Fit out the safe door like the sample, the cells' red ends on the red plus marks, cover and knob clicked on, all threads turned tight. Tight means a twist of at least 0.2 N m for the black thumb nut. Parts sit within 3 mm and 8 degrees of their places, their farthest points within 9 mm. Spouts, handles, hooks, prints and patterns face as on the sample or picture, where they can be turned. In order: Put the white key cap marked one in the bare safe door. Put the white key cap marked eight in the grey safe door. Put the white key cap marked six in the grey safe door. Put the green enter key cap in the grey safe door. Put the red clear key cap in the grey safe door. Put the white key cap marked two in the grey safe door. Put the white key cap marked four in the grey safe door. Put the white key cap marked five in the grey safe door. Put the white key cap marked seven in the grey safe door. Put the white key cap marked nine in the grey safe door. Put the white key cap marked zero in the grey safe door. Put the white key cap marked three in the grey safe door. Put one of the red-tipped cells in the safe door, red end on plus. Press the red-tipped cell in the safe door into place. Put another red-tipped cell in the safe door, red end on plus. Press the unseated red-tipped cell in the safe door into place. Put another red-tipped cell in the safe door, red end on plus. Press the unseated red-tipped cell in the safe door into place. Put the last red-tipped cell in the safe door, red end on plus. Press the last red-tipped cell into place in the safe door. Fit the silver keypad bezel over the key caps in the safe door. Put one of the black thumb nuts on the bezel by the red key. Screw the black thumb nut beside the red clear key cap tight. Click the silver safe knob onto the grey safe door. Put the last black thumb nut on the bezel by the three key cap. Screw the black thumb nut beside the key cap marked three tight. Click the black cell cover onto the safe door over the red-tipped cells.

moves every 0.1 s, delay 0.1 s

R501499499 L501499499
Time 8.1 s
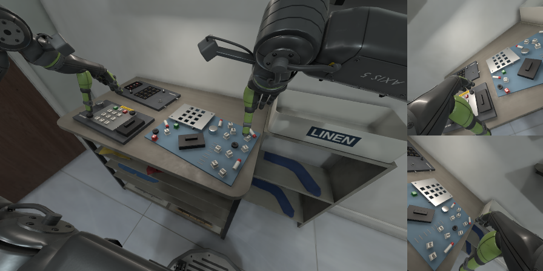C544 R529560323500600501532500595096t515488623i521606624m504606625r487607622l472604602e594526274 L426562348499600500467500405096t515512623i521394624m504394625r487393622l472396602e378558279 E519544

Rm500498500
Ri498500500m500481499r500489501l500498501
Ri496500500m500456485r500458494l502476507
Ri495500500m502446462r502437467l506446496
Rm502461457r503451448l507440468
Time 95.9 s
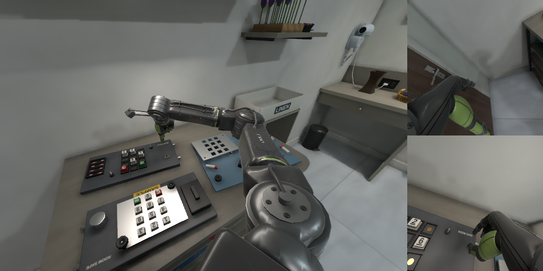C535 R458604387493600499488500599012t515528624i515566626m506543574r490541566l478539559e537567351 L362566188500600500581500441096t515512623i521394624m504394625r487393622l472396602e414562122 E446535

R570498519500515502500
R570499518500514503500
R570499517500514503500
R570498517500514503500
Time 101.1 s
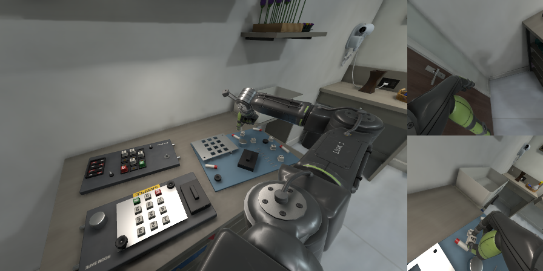C535 R543601405484598514566500575005t515531624i516559625m506544565r490541558l479541553e588555324 L362566188500600500581500441096t515512623i521394624m504394625r487393622l472396602e413562123 E446535

R429501482499507500500m500501498r500501499l500501499
R430500481499507500500
R431500481500507500500
R432500480500507500500
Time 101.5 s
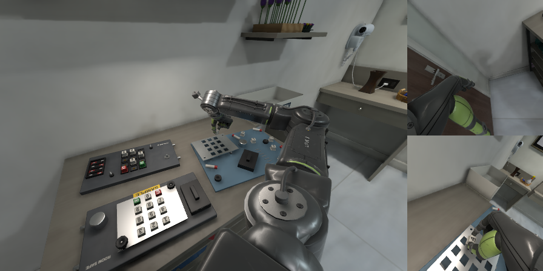C535 R513601397485598516574500568006t515531624i516559625m507545563r490542556l478542551e571560340 L362566188500600499581500441096t515512623i521394624m504394625r487393622l472396602e414563122 E446535

R436500480500506500500
R440501481499506500500e442497517 Le500500499
R439501480499506500500e440479512 Le500500499
R436498479500506500500e435473506
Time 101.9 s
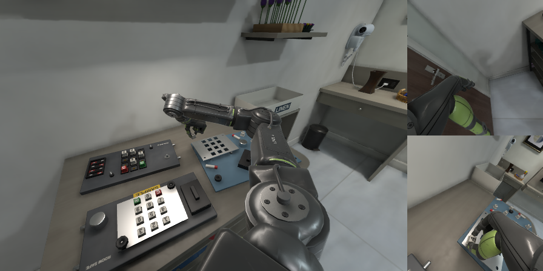C535 R486602389487598517580501560006t515531624i516559625m507545562r490542556l478542551e546564350 L362566188500600499581500441096t515512623i521394624m504394625r487393622l472396602e414563122 E446535

R434498477501507500500e431477500
R433499476500507500500e428483493
R433499476500507500500e427487485
R433500475500507501500e427489477
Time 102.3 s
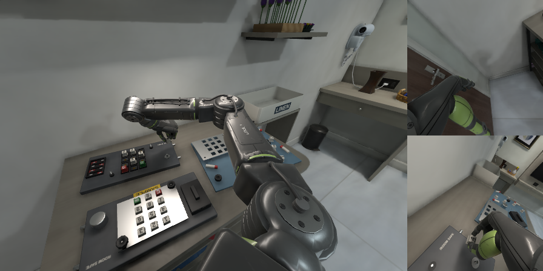C535 R458601380489598518586500551006t515531624i516559625m507545562r490542556l478542551e516555350 L362566188500600499581500441096t515512623i521394624m504394625r487393622l472396602e414562122 E446535

R435501474500506501500e427487468
R438499474500506501500e429486459
R446501478500505501500e438495456
R458506483501504501500
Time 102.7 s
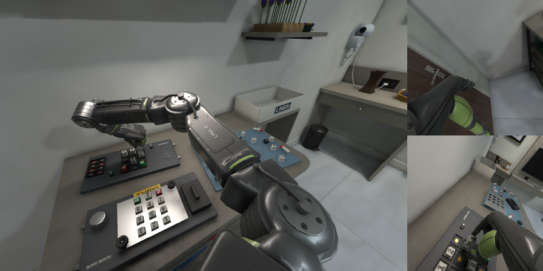C535 R430601369491598519591500542006t515531624i516559625m507545562r490542556l478542551e485549337 L362566188500600499581500441096t515512623i521394624m504394625r487393622l472396602e414562122 E446535

R474513489
R487518495500501501500
R496516499500501501500
R500511500
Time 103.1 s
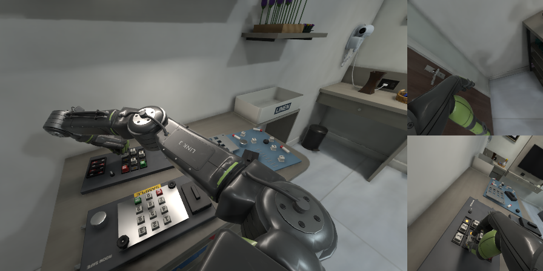C535 R416607364492598520592500539006t515531624i516559625m507545562r490542556l478542551e470554324 L363566188500600500581500441096t515512623i521394624m504394625r487393622l472396602e415562123 E446535

hold
R501500500
hold
hold
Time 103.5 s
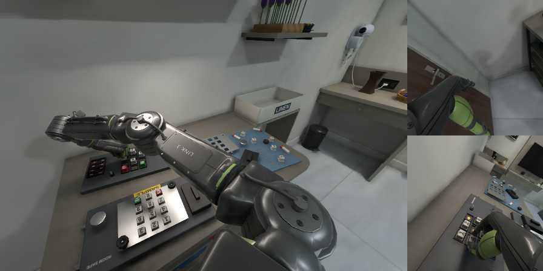C535 R416610363491598520592500538006t515531624i516559625m507545562r490542556l478542551e469556324 L363566188500600500581500441096t515512623i521394624m504394625r487393622l472396602e415562122 E446535

hold
R502499500
R503499500
R504499500
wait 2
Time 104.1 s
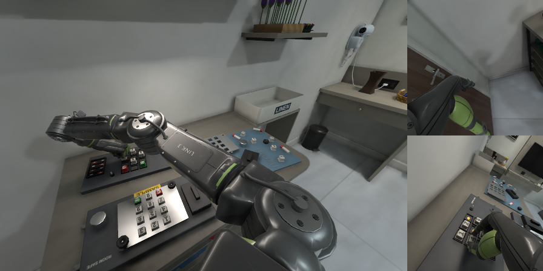C535 R416610363491598520592500538006t515531624i516559625m507545562r490542556l478542551e470556324 L363566188500600500581500441096t515512623i521394624m504394625r487393622l472396602e415562122 E446535

hold
R502500500
R502502500
R502504500
R502505500
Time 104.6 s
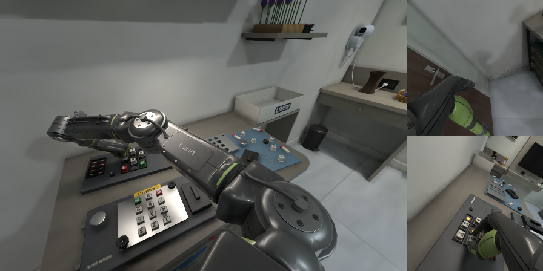C535 R417610363491598520592500538006t515531624i516559625m507545562r490542556l478542551e470556325 L362566188500600500581500441096t515512623i521394624m504394625r487393622l472396602e415562122 E446535

R502503500
hold
hold
Rt501509498i501492498r500501500
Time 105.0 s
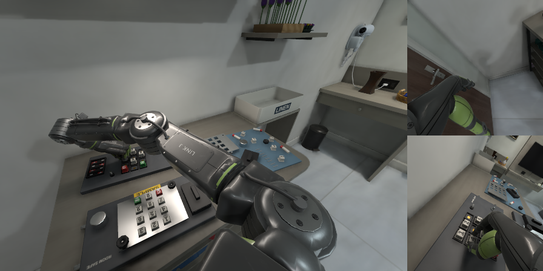C535 R417612363491598520592500538006t515531624i516559625m507545562r490542556l478542551e470557325 L363566188500600500581500441096t515512623i521394624m504394625r487393622l472396602e415562122 E446535

Rt500503499i500497499
Rt500499500i500501500r500499500
Rt500497500i500503500r500499500
Rt500496500i500504500
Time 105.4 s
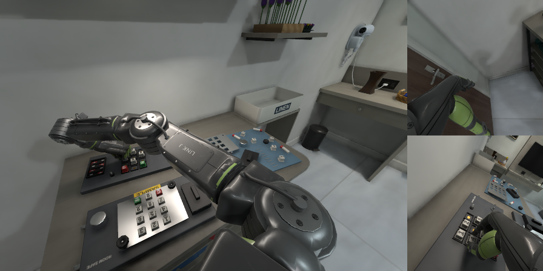C535 R417612363491598520592500538008t515530624i516561626m507545562r490542556l478542551e470557325 L363566188500600500581500441096t515512623i521394624m504394625r487393622l472396602e415562122 E446535

hold
Rt500499500i499503500m500500502r500499502l500499501
Rt500501500m500499507r500499506l500500503
R501499500m500499505l500499503
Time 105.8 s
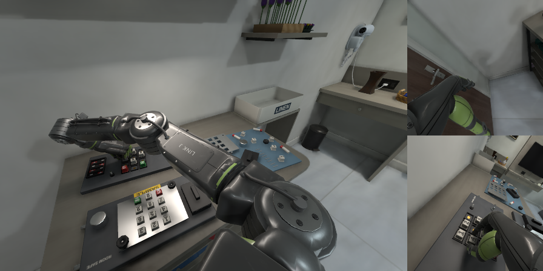C535 R417612363491598520592500538013t515527624i515565626m507545564r490541558l478541552e470557325 L363566188500600500581500441096t515512623i521394624m504394625r487393622l472396602e415562122 E446535

R501497500m500499507l501497504
R501494500m500500505r500500502l501498504
R501487500m500500505r500500502l501499503
R503482501r500500502
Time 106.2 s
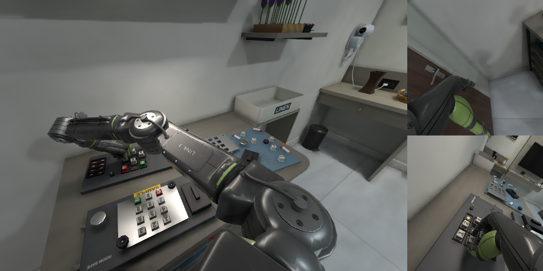C535 R417610363491598520592500538012t515528624i515566626m507543572r490540563l479539557e470556325 L363566188500600500581500441096t515512623i521394624m504394625r487393622l472396602e415562122 E446535

R510482503r500500502l500500502
R518486506500498500500r500500502
R532492513500496500500e535484529
R547496518500495500500e550483536
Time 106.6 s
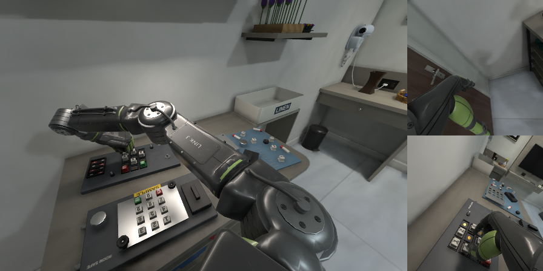C535 R422604365491598520592500540012t515528624i515566626m507543573r490540566l479539559e475552329 L363566188500600500581500441096t515512623i521394624m504394625r487393622l472396602e415562123 E446535

R559498521499493500500e561480536
R565499523499492500500e567482531
R568500523499491500500e571490526
R569500524499491499500e573496519
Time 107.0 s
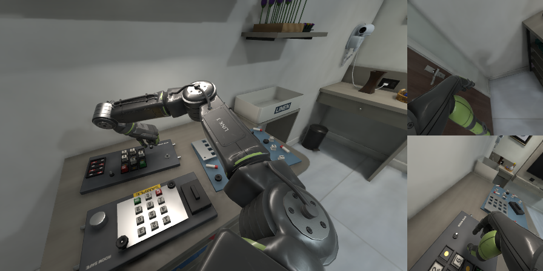C535 R447603374488597519587501550012t515528624i515566626m507543573r490541566l479539559e500543344 L362566188500600500581500441096t515512623i521394624m504394625r487393622l472396602e414562122 E446535

R569500524500491499500
R568500524500492500500
R568499525500492500500
R569499525500492499500
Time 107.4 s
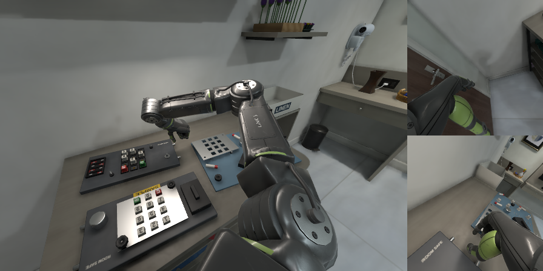C535 R475603385486597517580501561012t515528624i515566626m507543573r490541566l479539559e532544350 L362565188500600500581500441096t515512623i521394624m504394625r487393622l472396602e414562122 E446535

R569499525500492499500
R568500525500491500500
R568500525500491500500
R568500524500492500500
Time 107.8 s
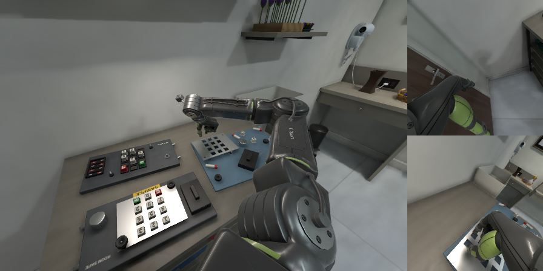C535 R504603396484598515571501571012t515528624i515566626m507543573r490541566l479539559e562555344 L362565188500600500581500441096t515512623i521394624m504394625r487393622l472396602e414562122 E446535

R568499525500492499500
R567500525500491499500
R565500524500492500500e527527472
R561500522501493500500e519523477
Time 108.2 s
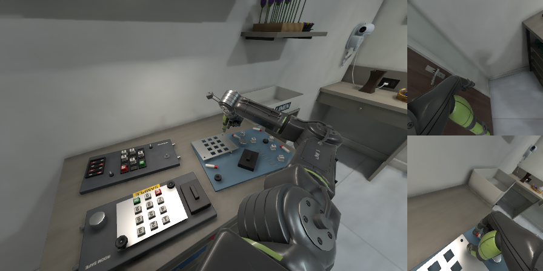C535 R533603406482598513561501579012t515528624i515566626m507543573r490541566l479539559e581569331 L362565188500600500581500441096t515512623i521394624m504394625r487393622l472396602e414562122 E446535

R549502518501493499500e512517483
R537506513501495499500
R521510508500497499500
R509514504
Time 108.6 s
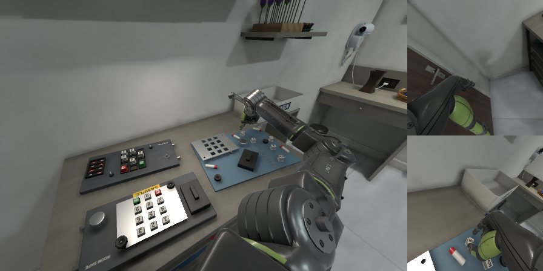C535 R553605413481597512555500584012t515528624i515566626m507543573r490541566l479539559e587577323 L362565188500600500581500441096t515512623i521394624m504394625r487393622l472396602e413562122 E446535

R502511502
R500506500501500500500
R499502500
hold
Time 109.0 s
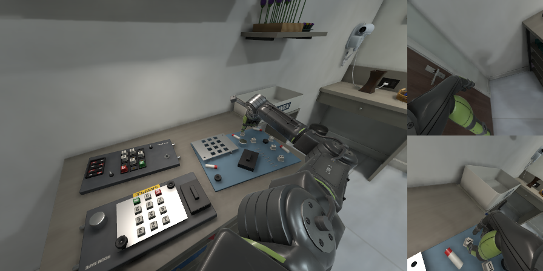C535 R555609414481598512554500584012t515528624i515566626m507543573r490541566l479539559e588577322 L362565188500600500581500441096t515512623i521394624m504394625r487393622l472396602e414562122 E446535

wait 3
R498499500
R497500499
R497500499
hold
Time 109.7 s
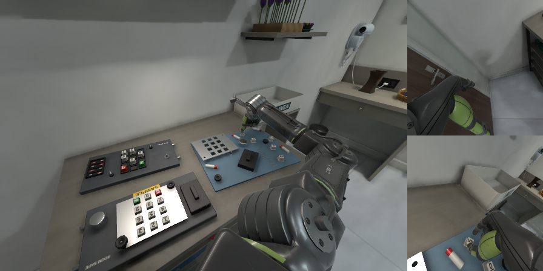C535 R554610414482598512554500584012t515528624i515566626m507543573r490541566l479539559e588577322 L362565188500600500581500441096t515512623i521394624m504394625r487393622l472396602e414562122 E446535

hold
R499503500t500499500i500501500
R499507500
R500509500
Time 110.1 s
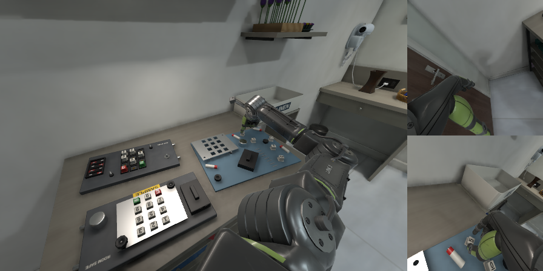C535 R554611414482598512554500584012t515528624i515566626m507543574r490541566l479539559e588577322 L362565188500600500581500441096t515512623i521394624m504394625r487393622l472396602e414562122 E446535

R500509500
R500506500
R499502500
hold
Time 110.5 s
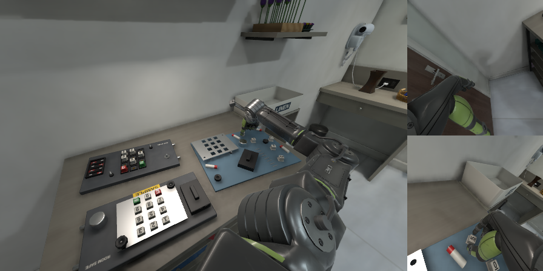C535 R554614414482598512554500584013t515527624i515567626m507543574r490541566l479539559e589577321 L362565188500600500581500441096t515512623i521394624m504394625r487393622l472396602e414562122 E446535

hold
Rt500505500i500493500
hold
Rt500505500i501493500
Rt500502500i501494500
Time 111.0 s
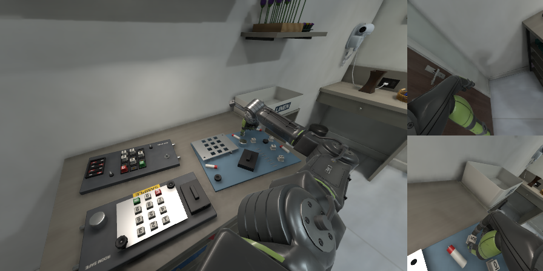C535 R554614414482598512554500584007t515531625i515562626m507543574r490541566l479539559e589577321 L362565188500600500581500441096t515512623i521394624m504394625r487393622l472396602e414562122 E446535

Rt501504499i501494498
Rt501509497i502490496m500500498r500500498l500501498
R499499500t501513496i502488495m500500497r500500497l501500497
R499496500m500500497r500500497l501501497
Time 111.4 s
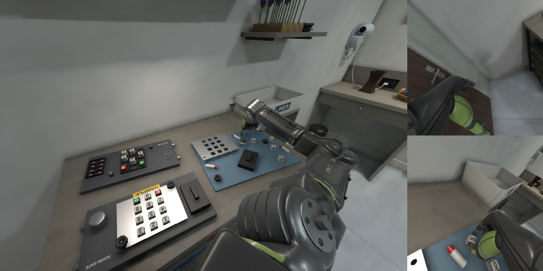C535 R554614414482598512554500584006t515531624i516559626m507543572r490541565l478539558e589577321 L362565188500600500581500441096t515512623i521394624m504394625r487393622l472396602e414562122 E446535

R499491500m500500497r500500497l501501498
R497484499t501511497m500500497r500500497l501500498
R493477498499501500500m500500497r500500497l500500498e496499505
R481474494500502500500
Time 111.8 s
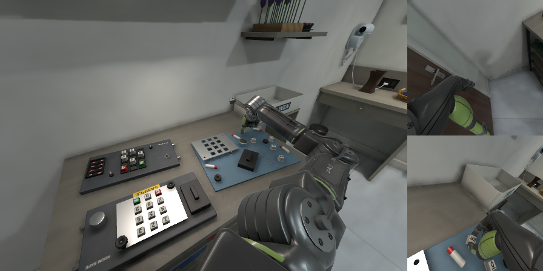C535 R553609414481598512554500584005t515531624i516559625m507544569r490540561l479540555e589577321 L362565188500600500581500441096t515512623i521394624m504394625r487393622l472396602e414562122 E446535

R468476489500504500500t502512497m500500497r500501497l500500498
R454484483500506499500
R442491480500508499500i502489497m500500497r500501498l500501498
R435497477499509500500
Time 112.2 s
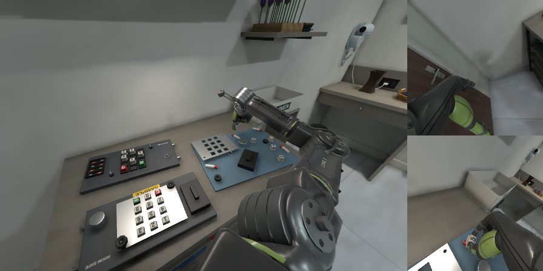C535 R538601408483598514560499580005t515531624i516559625m507544565r490541558l479540553e585573327 L362565188500600500581500441096t515512623i521394624m504394625r487393622l472396602e413562122 E446535

R433499476499509500500i501489496m500501498r499501498l500501499
R433500475500509500500
R432499475500509500500
R432499476499509501500e442464527
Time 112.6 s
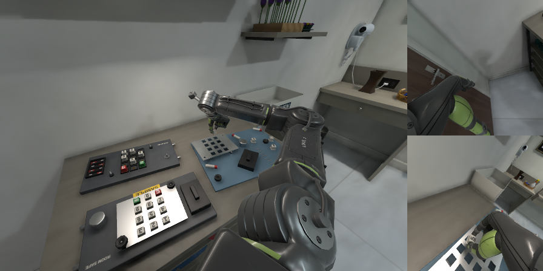C535 R510601398485598516570499571006t515532624i516560625m507545563r490542556l478541551e572561339 L362565188500600499581500441096t515512623i521394624m504394625r487393622l472396602e414562122 E446535

R432499476499509501500e436465522
R433498476500509500500e431471516
R432500475500509500500e427479510
R432499475500509501500e425485503
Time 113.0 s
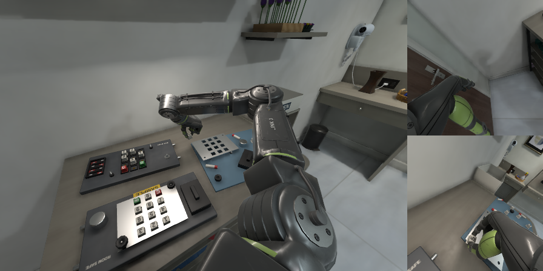C535 R481601387488598517579499561006t515532624i516560625m507545563r490542556l478541551e545547349 L362566188500600499581500441096t515512623i521394624m504394625r487393622l472396602e414562122 E446535

R432498475500509501500
R433498475500509500500
R433499476500509500500
R435500476500508501500
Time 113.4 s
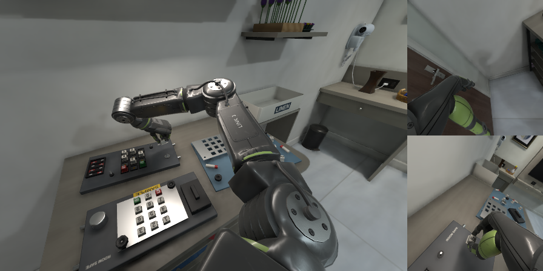C535 R452601377490598519587499549006t515532624i516560625m507545563r490542556l478541551e513543348 L362565188500600499581500441096t515512623i521394624m504394625r487393622l472396602e414562122 E446535

R440501477500507501500e433505470
R451504482500506501500e444510470
R464509487500505501500e458515474
R480516493e474514483
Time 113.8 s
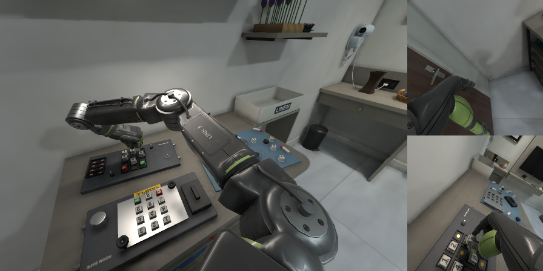C535 R428603368492598519592500540006t515532624i516560625m507545563r490542556l478541551e485546336 L362566188500600500581500441096t515512623i521394624m504394625r487393622l472396602e415562123 E446535

R491517497501501501500
R498513500
R500508500
R501503500
